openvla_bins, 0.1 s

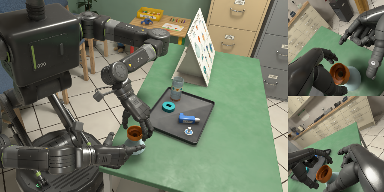R -58 149 831, 37 -23 90, 91 30 -30, 72, tips 15 -12 123, 15 105 124, 6 44 75, -10 40 67, -22 39 60. L -30 127 893, -4 80 60, -82 -37 43, 72, tips 16 -3 125, 24 -90 125, 6 -90 126, -10 -41 64, -21 -39 56. Base. Camera 729, 6 -79 -61

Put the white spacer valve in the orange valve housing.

128 128 128 128 128 128 190 128 128 128 128 128 128 128 128 128 128 128 128 128 128 128 128 124 125 128 128 128 193 128 128 128 128 128 128 128 128 128 128 128 129 128 128 128 128 128 128
